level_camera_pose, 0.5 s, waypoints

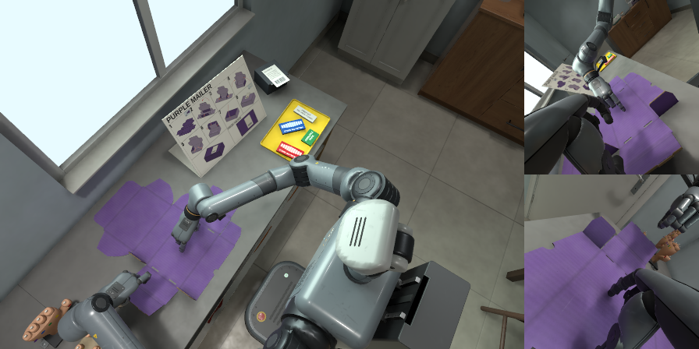R -199 1212 324, -10 99 4, -55 -2 -83, 60, tips 17 -8 122, 28 93 127, 6 44 75, -13 40 67. L -320 1085 129, -2 99 11, -55 8 -83, 32, tips 18 -13 110, 27 -80 111, 6 -44 75, -13 -40 67. Camera 1232, 6 90 44, 100 -6 0
R450803331490599504445498417060t500500500i500500500m500500500r500500500 L420771282498599511445508417032t500500500i500500500m500500500r500500500

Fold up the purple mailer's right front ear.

R450796331490599504445498417068t500497500i501511498 L420771283498599511445508417032t499500500i501500501
